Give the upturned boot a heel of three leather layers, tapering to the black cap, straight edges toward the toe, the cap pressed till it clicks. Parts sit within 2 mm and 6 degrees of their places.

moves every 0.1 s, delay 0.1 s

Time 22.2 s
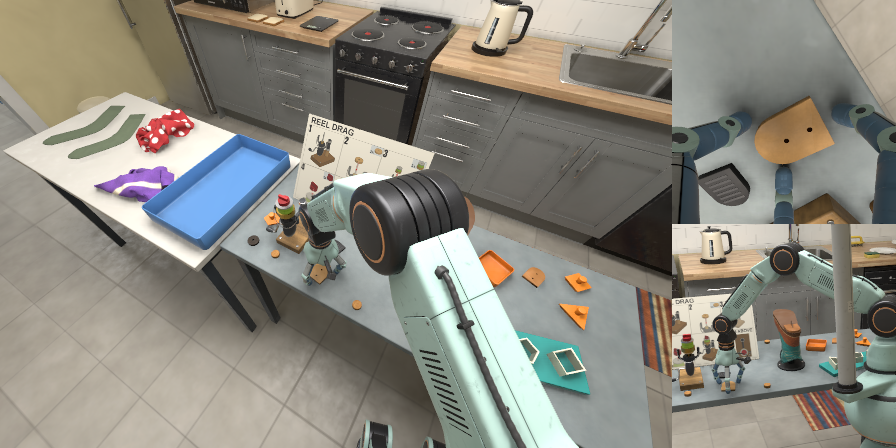C552 R492683357499600500402499520077t500459646i549528647m464520646e521558303

Ri500501500m499501502
Rt500506500i495497500m505497500
Rt500512500i489494500m510494500
Rt500512500m511494500
Rt500512500i490494500m510494500
Rt500501500i499499500m501499500
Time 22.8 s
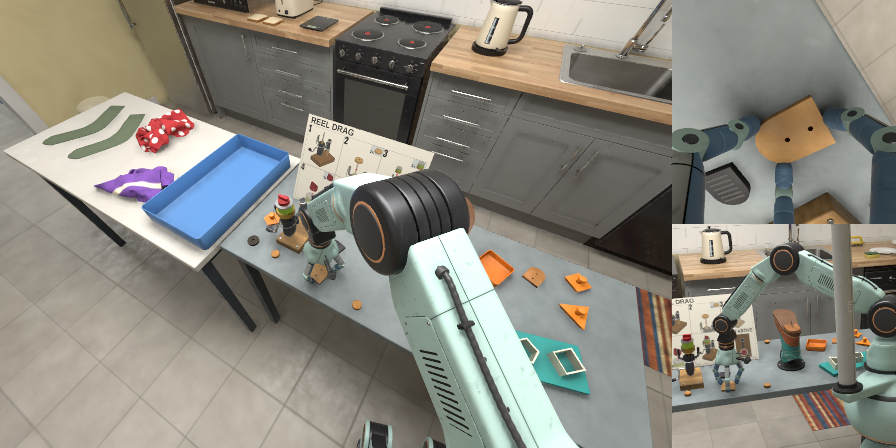C552 R492682357499600500402499520060t500467647i541524647m471517647e521558303

Rt500501499i498499500m502499499
hold
hold
hold
R500498499
R500492499
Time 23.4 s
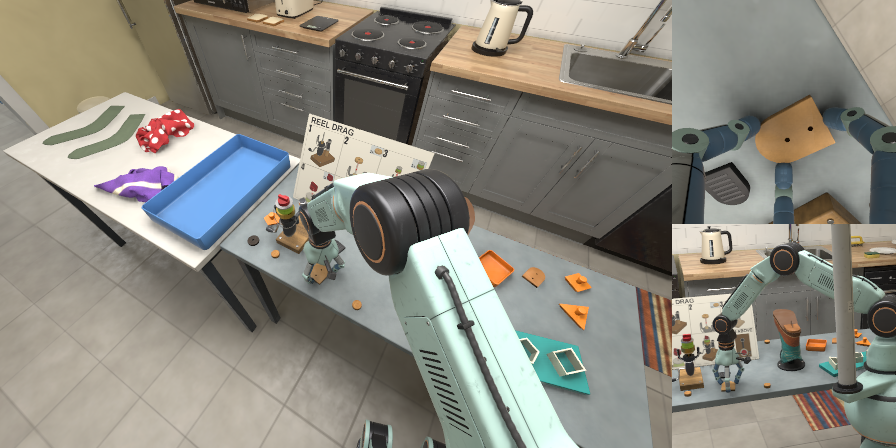C552 R492683357499600500402499520061t500467647i542524647m471517647e521558303

R500479500
R501469500501501501500
R502465499504504503500
R503463499507508505500m502498499
R507463498511514508500
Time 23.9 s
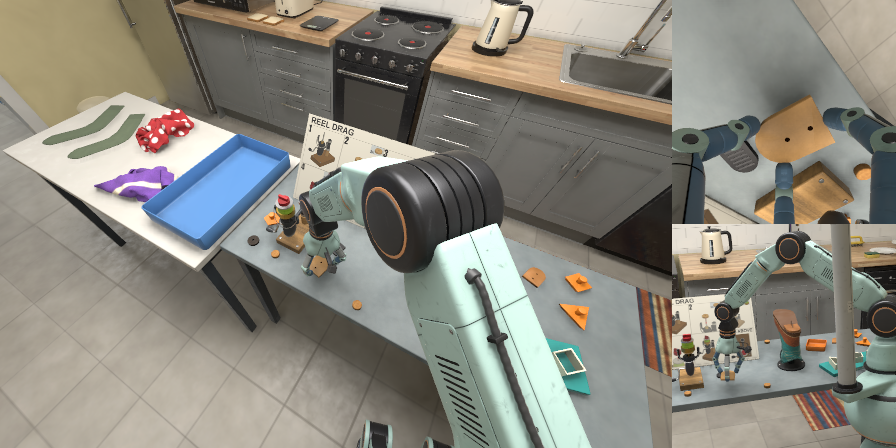C552 R493669356496600505403495524061t500467647i542524647m471517647e524549299

R512465496513519510500
R518466494513525513500
R521470493511530516500
R524472493507536517500
R526474493503540517500
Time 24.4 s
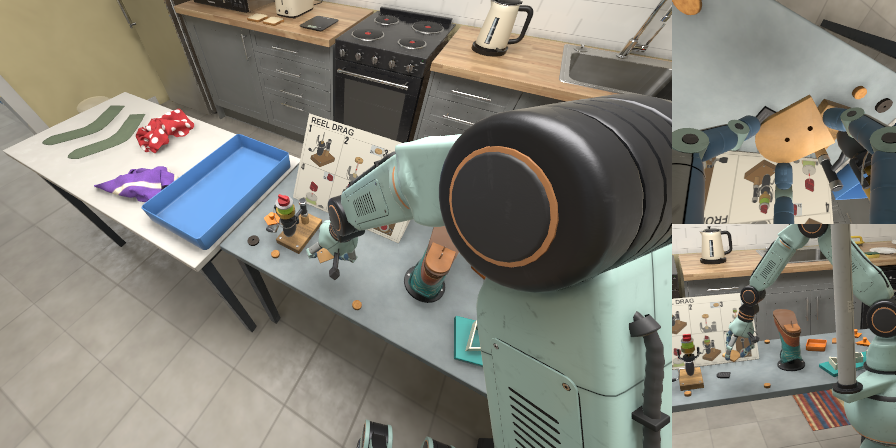C552 R501650354482593532428465560061t500467647i542524647m471517646e535528284

R527475493498541516500
R528477493494541516500
R530479493493541515500
R531479493493542515500
R530481493494541515500
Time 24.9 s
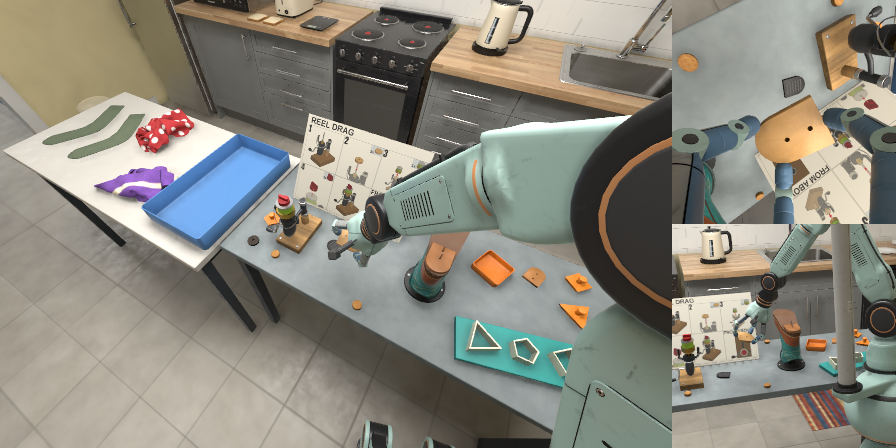C552 R517637350484590541504459591061t500467647i542524647m471517646e545516271

R532482493494542515500
R533484493494542515500
R534485492494543514500
R534488492491541512500
R534490494487539509500
